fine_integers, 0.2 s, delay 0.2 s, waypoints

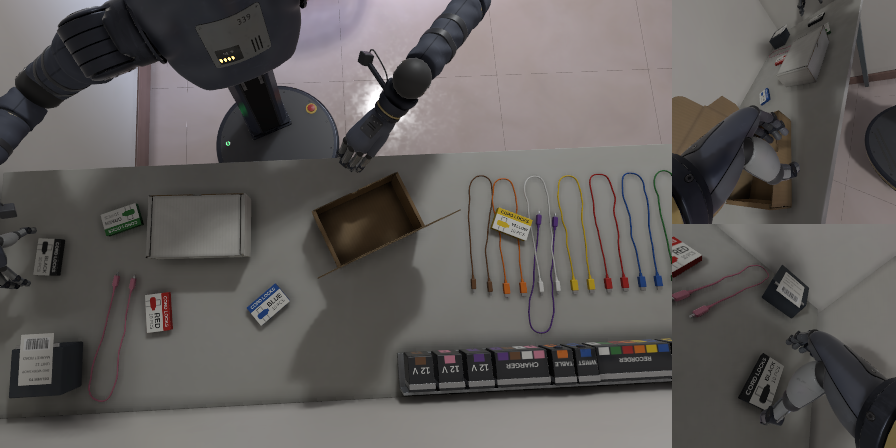R 269 -671 876, 1 1 -100, 90 -44 0, 96, tips 15 -17 120, 21 110 121, 4 111 123, -12 111 119, -27 105 102. L 367 151 942, 4 -9 -99, -34 93 -10, 47, tips 15 -16 124, 21 -77 125, 4 -77 125, -13 -78 122, -27 -80 109. Base. Camera 614 -19 1778, -12 7 -99, 41 91 1
26903,-67108,87629,-26671,-16556,-135,9600,1543,-1650,12042,2074,11046,12145,411,11105,12250,-1231,11074,11903,-2737,10493,10173,36682,15099,94178,-5474,30713,-1550,4659,1543,-1578,12437,2068,-7731,12521,383,-7743,12529,-1259,-7844,12166,-2738,-7987,10894,0,0,0

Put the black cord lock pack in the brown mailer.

26977,-66813,81457,-26646,-16581,-172,9600,1537,-848,12312,2074,10548,12338,412,10892,12295,-1236,10961,11959,-2822,10669,10021,36699,15184,94138,-5475,30715,-1554,4651,1547,-1563,12437,2065,-7737,12519,385,-7748,12525,-1257,-7850,12163,-2742,-7973,10891,-13,0,-1
